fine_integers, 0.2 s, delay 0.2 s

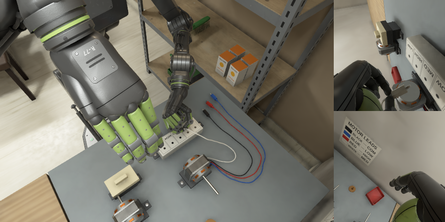R 549 -177 458, 0 0 -100, 100 0 0, 96, tips 15 -12 123, 21 106 124, 4 106 125, -13 107 122, -28 104 102. L 510 12 106, 86 -10 -51, 12 99 0, 0, tips 17 -37 106, 19 -53 108, 7 -45 63, -10 -43 56, -22 -42 51. Base. Camera 719 -254 754, -40 36 -84, 69 73 -2
54864,-17660,45788,-22201,-22199,18,9600,1495,-1202,12307,2111,10563,12425,395,10632,12533,-1254,10667,12163,-2815,10435,10223,51005,1226,10596,1202,21014,-728,0,1742,-3665,10589,1903,-5250,10758,658,-4517,6288,-1003,-4313,5559,-2196,-4216,5056,0,0,0

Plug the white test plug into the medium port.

54852,-17696,45787,-22205,-22201,18,9600,1492,-1200,12307,2113,10562,12425,393,10631,12533,-1256,10666,12164,-2816,10434,10224,50963,1080,9841,1023,19897,-993,0,1867,-4220,10313,1953,-4738,10426,658,-4445,6263,-1016,-4340,5548,-2158,-4216,5048,-3,-2,0
